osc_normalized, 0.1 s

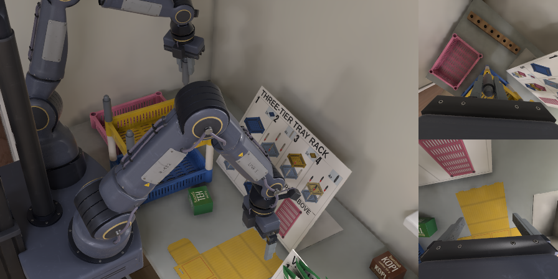R 418 -327 107, 0 0 -100, -15 -99 0, 110. L 508 174 317, 15 9 -98, 51 -86 0, 22. Base. Camera -212 -965 1238, 43 61 -67, 83 -55 4

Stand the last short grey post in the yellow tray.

[0.000, 0.000, 0.000, 0.000, 0.000, 0.000, -1.00, -0.009, -0.003, -0.030, 0.000, 0.000, 0.000, 0.99, 0.000, 0.000, 0.000]
